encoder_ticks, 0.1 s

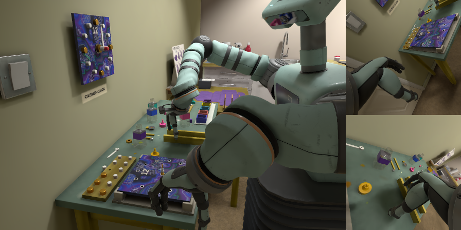R joints 119 38 -101 105 -131 120 -66, 480 -91 77, 0 0 -100, 38 -92 0, 47, tips 13 -2 104, 13 78 103, 5 37 63. L joints 93 122 -86 122 130 -52 -2, 417 396 142, -1 0 -100, -86 50 0, 66, tips 12 0 104, 17 -79 105, 3 -79 105. Torso joints 187. Base. Camera 399 702 430, 9 -94 -34, -100 -10 -1
3400,2477,894,3241,558,3415,1292,47,13,-2,104,13,78,103,5,37,63,3110,3436,1074,3438,3522,1452,2024,66,12,0,104,17,-79,105,3,-79,105,187,0,0,2048

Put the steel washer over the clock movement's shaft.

3381,2521,868,3217,555,3396,1283,32,13,10,91,13,67,91,5,37,62,3110,3437,1073,3438,3522,1452,2024,67,12,0,104,18,-79,105,3,-79,105,187,0,0,2048
